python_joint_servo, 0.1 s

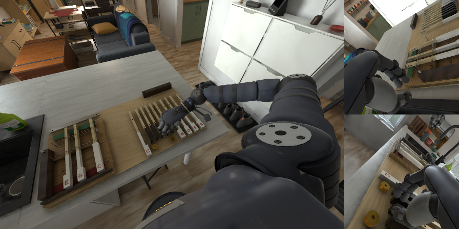R joints 52 74 -81 113 136 -40 -87, 381 -185 974, 3 38 -92, 7 92 38, 14, tips 15 32 124, 24 61 125, 7 62 126, -10 40 66, -21 39 60. L joints 73 75 -68 70 137 -80 -78, 520 441 1132, 11 -27 -96, -35 89 -29, 14, tips 15 -32 124, 23 -61 125, 6 -61 125, -10 -40 66, -21 -39 59. Torso joints 795. Base. Camera 113 -41 1499, 51 -34 -79, -55 -83 0
right.servo_j([0.902, 1.295, -1.405, 1.980, 2.371, -0.697, -1.510])
right.gripper.move(0.014)
right.move_thumb(0.015, 0.032, 0.124)
right.move_index(0.024, 0.061, 0.125)
right.move_middle(0.007, 0.062, 0.126)
right.move_ring(-0.010, 0.040, 0.066)
right.move_little(-0.021, 0.039, 0.060)
left.servo_j([1.273, 1.307, -1.193, 1.215, 2.387, -1.396, -1.369])
left.gripper.move(0.014)
left.move_thumb(0.015, -0.032, 0.124)
left.move_index(0.023, -0.061, 0.125)
left.move_middle(0.006, -0.061, 0.125)
left.move_ring(-0.010, -0.040, 0.066)
left.move_little(-0.021, -0.039, 0.059)
torso.move(0.795)
base.move(0.000, 0.000, 0.000)

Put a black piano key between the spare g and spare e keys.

right.servo_j([0.880, 1.282, -1.406, 1.961, 2.376, -0.690, -1.537])
right.move_thumb(0.015, 0.033, 0.124)
right.move_index(0.024, 0.062, 0.125)
right.move_middle(0.007, 0.061, 0.126)
left.move_thumb(0.015, -0.033, 0.124)
left.move_little(-0.021, -0.039, 0.060)
